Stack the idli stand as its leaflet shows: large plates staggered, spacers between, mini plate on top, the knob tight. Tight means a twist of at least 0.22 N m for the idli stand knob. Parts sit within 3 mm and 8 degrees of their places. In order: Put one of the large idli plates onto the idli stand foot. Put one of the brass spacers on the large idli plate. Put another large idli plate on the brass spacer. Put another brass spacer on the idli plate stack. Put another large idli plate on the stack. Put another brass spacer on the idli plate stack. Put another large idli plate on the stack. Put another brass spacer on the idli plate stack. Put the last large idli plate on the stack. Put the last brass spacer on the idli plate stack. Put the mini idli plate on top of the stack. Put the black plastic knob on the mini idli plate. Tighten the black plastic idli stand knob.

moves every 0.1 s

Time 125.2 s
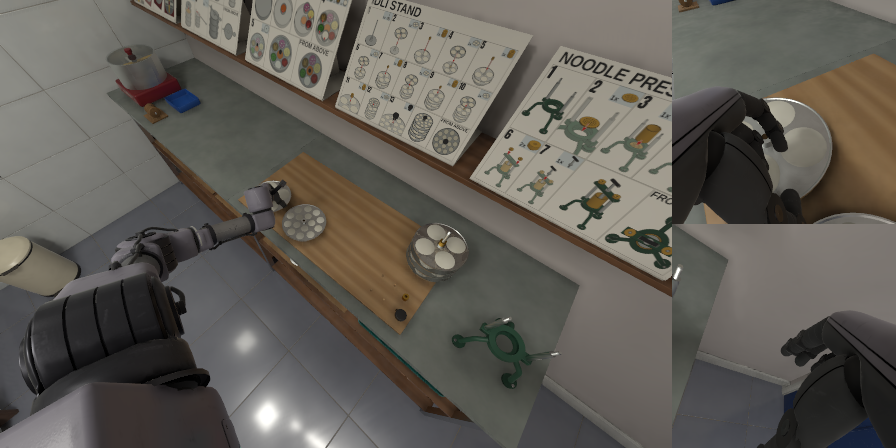C557 R617641220507599490589499545096t515488623i526605624m505606625r484606622l460602603e541646189 L444694410539589525564493424021t516479608i523429610m505457574r489460566l473463559e400624312 E556557

B475551500
B479541500
B485531500
B492518501
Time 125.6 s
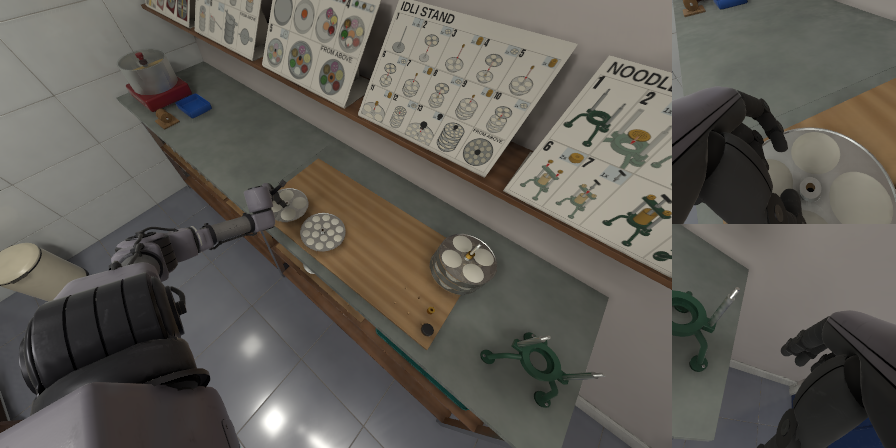C557 R618642218507599490589499545096t515488623i526605624m505606625r484606622l460602603e539647188 L444695408538589524564493423021t516479608i523429610m505457574r489460566l473463559e398625312 E556557

hold
hold
hold
hold
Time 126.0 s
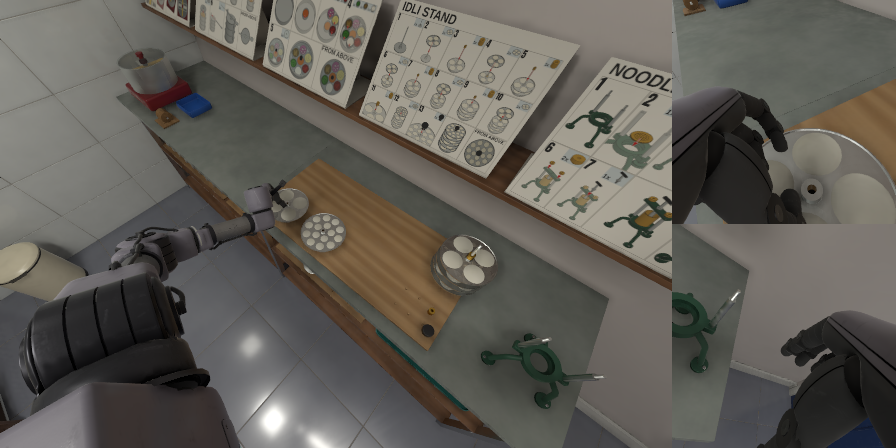C557 R618642217507599489589499545096t515488623i526605624m505606625r484606622l460602603e538647188 L445695407539589524564493424021t516479608i523429610m505457574r489460566l473463559e398625312 E556557

hold
hold
hold
L504506501
